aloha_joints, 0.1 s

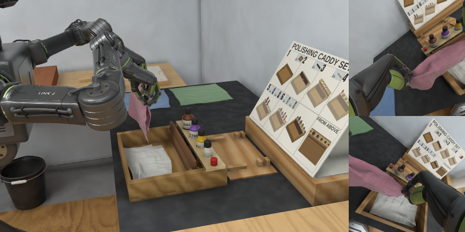R joints 90 32 -73 120 62 -98 82, 447 -58 197, 0 6 -100, 100 2 0, 0, tips 12 46 121, 22 45 124, 6 60 123, -10 43 56, -22 42 50. L joints 99 50 -82 126 -112 87 -102, 444 144 201, 0 -6 -100, -100 -1 0, 0, tips 15 -37 123, 25 -48 125, 5 -55 123, -10 -43 56, -22 -42 51. Torso joints 371. Base. Camera 332 -1124 591, 18 91 -39, 98 -21 -5
[1.731, 0.867, -1.426, 2.202, -1.950, 1.523, -1.788, 0.00, 0.015, -0.037, 0.123, 0.025, -0.048, 0.125, 0.005, -0.055, 0.123, -0.010, -0.043, 0.056, -0.022, -0.042, 0.051, 1.577, 0.553, -1.279, 2.100, 1.074, -1.710, 1.436, 0.00, 0.012, 0.046, 0.121, 0.022, 0.045, 0.124, 0.006, 0.060, 0.123, -0.010, 0.043, 0.056, -0.022, 0.042, 0.050, 0.371, 0.000, 0.000, 0.000]

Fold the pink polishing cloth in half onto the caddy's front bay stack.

[1.731, 0.867, -1.426, 2.202, -1.950, 1.523, -1.788, 0.00, 0.017, -0.051, 0.118, 0.021, -0.038, 0.121, 0.005, -0.052, 0.122, -0.010, -0.043, 0.055, -0.022, -0.042, 0.051, 1.577, 0.553, -1.278, 2.100, 1.074, -1.710, 1.436, 0.00, 0.017, 0.054, 0.118, 0.020, 0.037, 0.120, 0.006, 0.059, 0.122, -0.011, 0.043, 0.056, -0.022, 0.041, 0.051, 0.371, 0.000, 0.000, 0.000]
